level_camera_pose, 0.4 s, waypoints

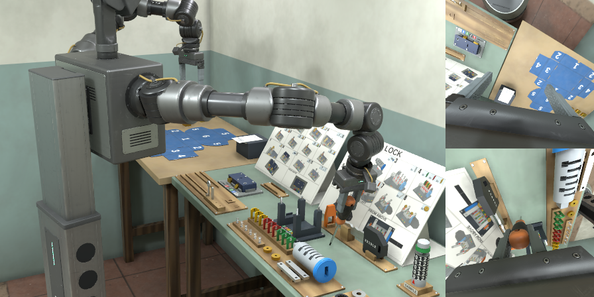R 349 652 1455, -11 96 26, -91 0 -41, 32. L -125 450 2215, 0 100 0, -62 0 78, 110. Base. Camera 1609, 0 31 95, 100 0 0
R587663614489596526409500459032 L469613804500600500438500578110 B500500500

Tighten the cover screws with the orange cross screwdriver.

R596685594496600508409500459023
